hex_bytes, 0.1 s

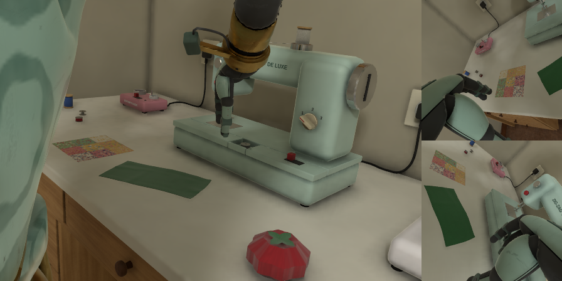R 32 158 584, -1 100 -1, -10 1 100, 39, tips 13 5 105, 13 75 105, 5 37 63. L -279 96 623, 0 100 0, -3 0 -100, 81, tips 13 10 103, 18 -89 104, 3 -89 105. Camera 319, 3 31 95, 100 -8 0

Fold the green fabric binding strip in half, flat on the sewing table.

8588B38B082081473CB887FF83F8018007E0802800800800800800800800800800000800800800800800800800800800
